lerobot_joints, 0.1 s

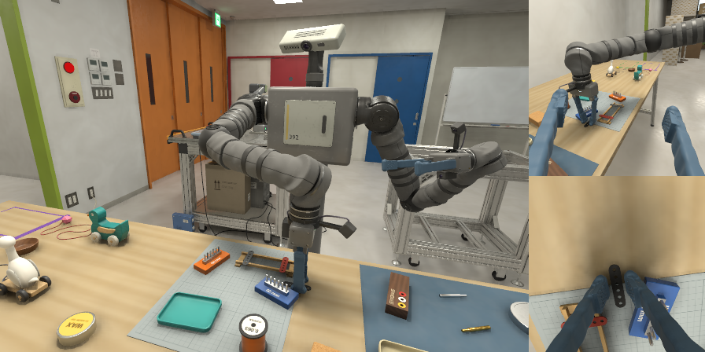R joints 78 1 -89 67 -134 105 -59, 565 71 15, 0 0 -100, 100 3 0, 21. L joints -13 24 49 134 -94 106 -89, 323 284 248, 44 -89 -7, -88 -42 -20, 124. Camera 1090 143 430, -91 -28 -30, -30 95 2
{"right_j1.pos": 78.4, "right_j2.pos": 1.4, "right_j3.pos": -88.5, "right_j4.pos": 66.7, "right_j5.pos": -134.2, "right_j6.pos": 104.6, "right_j7.pos": -59.3, "right_grip.pos": 17, "left_j1.pos": -13.4, "left_j2.pos": 23.6, "left_j3.pos": 49.2, "left_j4.pos": 134.1, "left_j5.pos": -93.5, "left_j6.pos": 106.1, "left_j7.pos": -88.6, "left_grip.pos": 100}

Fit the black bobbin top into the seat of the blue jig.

{"right_j1.pos": 79.5, "right_j2.pos": 0.2, "right_j3.pos": -88.4, "right_j4.pos": 65.9, "right_j5.pos": -133.7, "right_j6.pos": 105.5, "right_j7.pos": -59.5, "right_grip.pos": 18, "left_j1.pos": -13.4, "left_j2.pos": 23.5, "left_j3.pos": 49.2, "left_j4.pos": 134.1, "left_j5.pos": -93.5, "left_j6.pos": 106.1, "left_j7.pos": -88.6, "left_grip.pos": 100}
